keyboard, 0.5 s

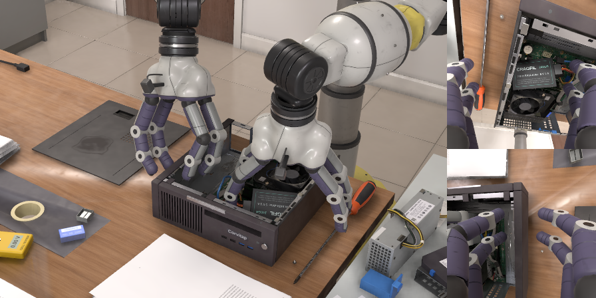R -80 848 1223, 0 92 -38, -84 21 51, 70, tips 29 -48 235, 29 48 235, -29 48 234, -29 -48 234. L 153 868 1126, 5 99 16, -96 0 28, 202, tips 30 115 234, 29 -115 234, -29 -116 235, -29 115 234. Camera 930, 1 55 84, 100 -2 0

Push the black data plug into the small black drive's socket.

R> d4 s2 x10 thumb 0 5 0 index 0 -5 0 middle 0 -4 0 ring 0 5 0 L> f5 w2
